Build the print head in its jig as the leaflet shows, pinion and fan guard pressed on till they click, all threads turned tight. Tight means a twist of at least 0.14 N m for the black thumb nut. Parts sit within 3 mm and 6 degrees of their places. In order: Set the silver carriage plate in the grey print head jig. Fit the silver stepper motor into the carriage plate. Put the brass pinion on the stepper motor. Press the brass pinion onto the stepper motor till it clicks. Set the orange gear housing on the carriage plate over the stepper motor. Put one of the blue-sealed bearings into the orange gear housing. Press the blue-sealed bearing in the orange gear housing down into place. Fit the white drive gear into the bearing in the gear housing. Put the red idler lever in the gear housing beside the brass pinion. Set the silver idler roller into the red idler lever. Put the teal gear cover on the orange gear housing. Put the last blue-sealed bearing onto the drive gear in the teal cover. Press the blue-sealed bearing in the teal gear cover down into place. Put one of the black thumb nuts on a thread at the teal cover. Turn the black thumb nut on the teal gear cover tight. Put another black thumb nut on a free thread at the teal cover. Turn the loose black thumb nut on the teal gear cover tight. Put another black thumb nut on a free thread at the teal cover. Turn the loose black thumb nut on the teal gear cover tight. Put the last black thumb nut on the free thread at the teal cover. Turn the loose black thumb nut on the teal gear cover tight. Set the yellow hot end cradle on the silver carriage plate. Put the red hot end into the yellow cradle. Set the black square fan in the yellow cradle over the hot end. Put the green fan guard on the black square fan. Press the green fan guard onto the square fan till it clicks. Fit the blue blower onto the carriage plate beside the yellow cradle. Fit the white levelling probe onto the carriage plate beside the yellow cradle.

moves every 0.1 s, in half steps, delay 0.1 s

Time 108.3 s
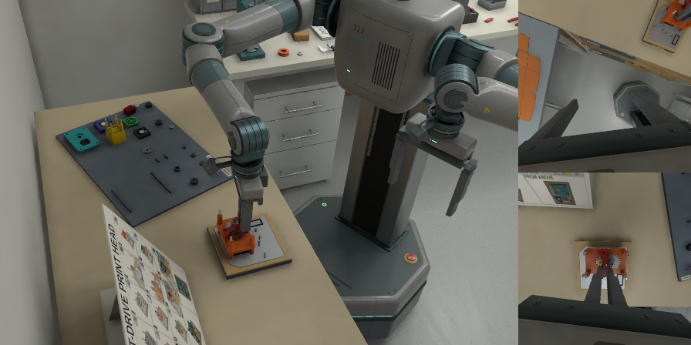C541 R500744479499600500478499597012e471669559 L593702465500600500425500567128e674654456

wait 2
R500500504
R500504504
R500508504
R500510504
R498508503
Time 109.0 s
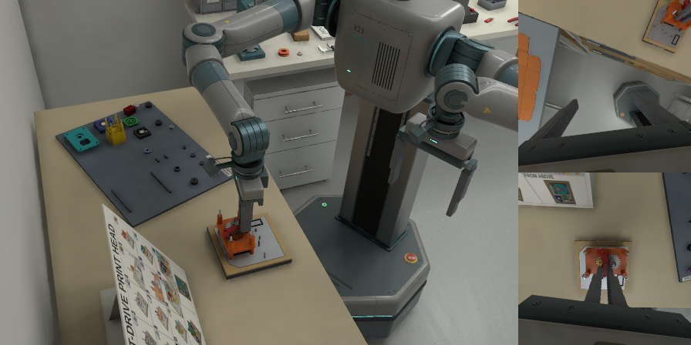C541 R500745479499600500477500597012e471670559 L593702465500600500425500567128e674654456

hold
hold
hold
hold
R500502504500500500510
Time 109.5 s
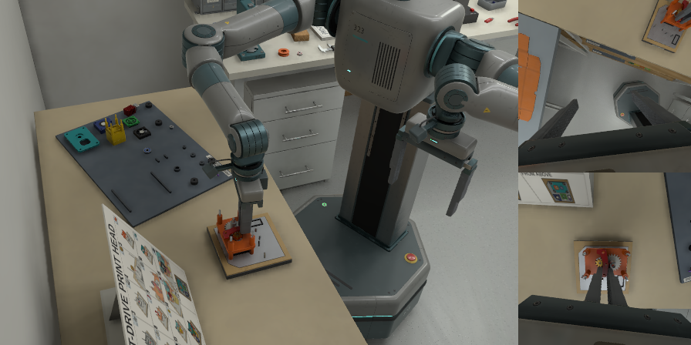C541 R500746479500600500477500597012e471671559 L593702465500600500425500567128e674654456

R500502504500500500507
hold
R501498503
R501492503
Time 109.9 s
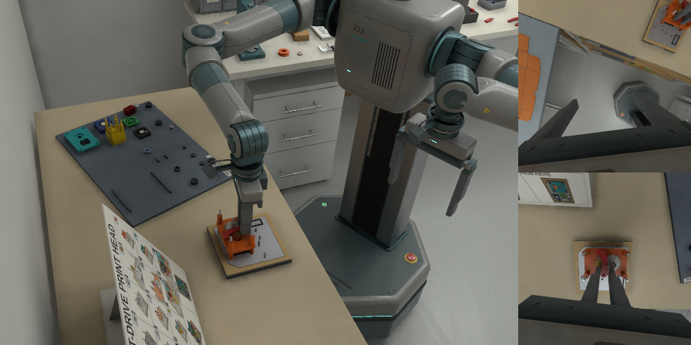C541 R500746479500600500477500597019e471671559 L593702465500600500425500567128e674654456

R501480503
R501460503
R501438503
R501436503
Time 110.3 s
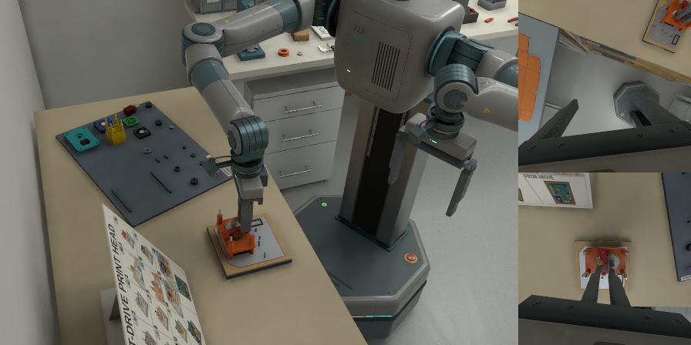C541 R500743479500600500477500597019e471669559 L593702465500600500425500567128e674654456

R500450504500502500500
R491472518500506500500
R478488543500516500500
R458494580500528500500
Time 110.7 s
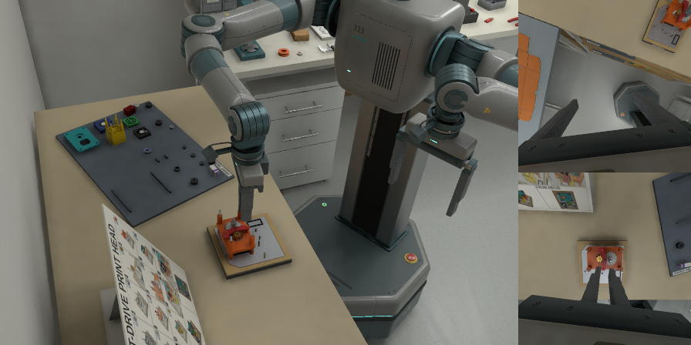C541 R500735481499600500479500598019e471664560 L593702465500600500425500567128e674654456

R442496617500540500500
R428498643500550500500
R425498656500556500500
R422498661501558498500e421496646
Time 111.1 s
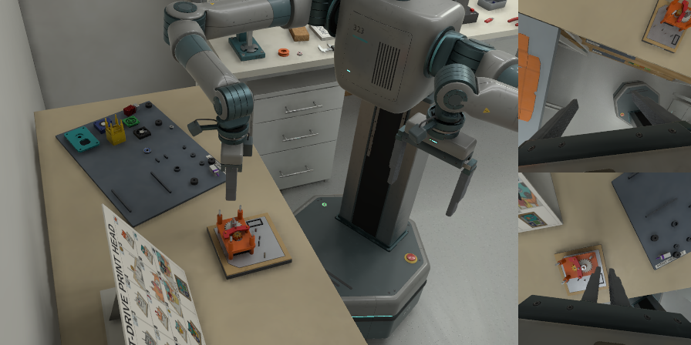C541 R490735499499600500503500600019e458663575 L593702465500600500425500567128e674654456

R421498661501558498500e431496653
R421498661501558498500e441494659
R421500661501558498500
R420500662501556498500
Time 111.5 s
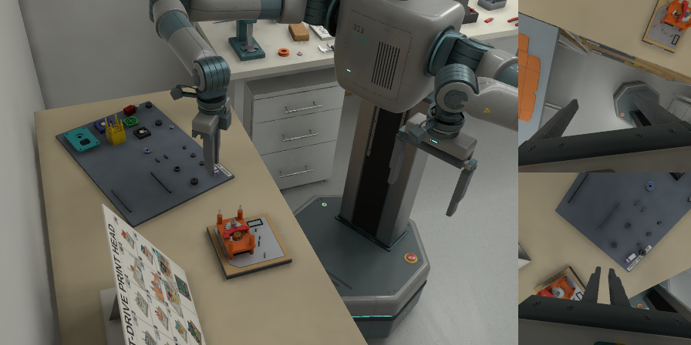C541 R476735526499600500536501593019e445662601 L593702465500600500425500567128e675654456

R420500662501556498500
R420504662503558499500
R421512661503558499500e498512673
R420530660503558499500e511518669
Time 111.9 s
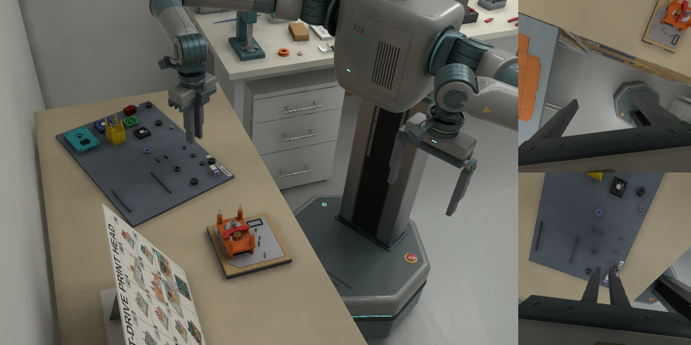C541 R463735553500600500565500576019e440664631 L593702466500600500425500567128e675654456

R421552658500556500500e522528669
R424566653502554501500e530536653
R431570641502550501500e535534637
R444556616502542501500
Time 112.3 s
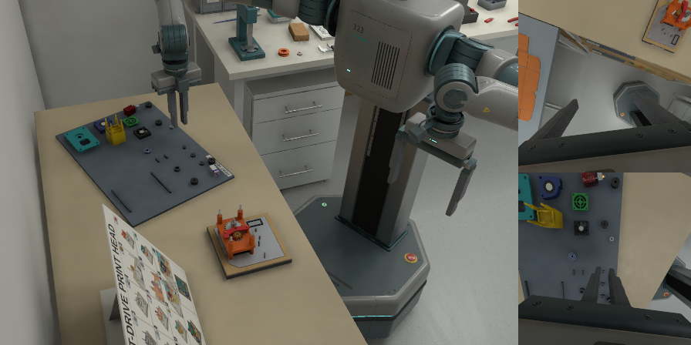C541 R449744579500600500586500551019e443668661 L592702466500600500425500567128e674654456

R461540582500530500500
R478522547500518500500
hold
R497502508502502501500
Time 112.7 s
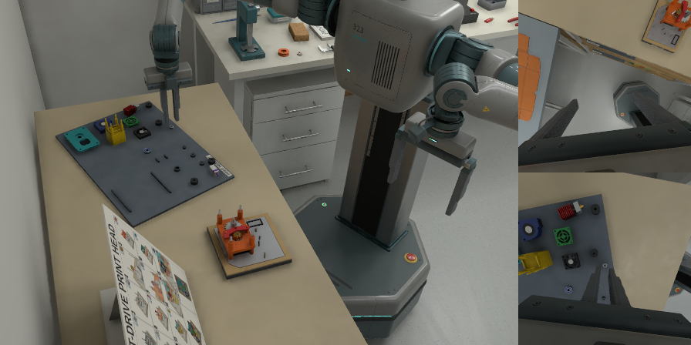C541 R442751593501600500594500535019e448672676 L592702466500600500425500567128e674654456

hold
hold
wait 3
R504498498
hold
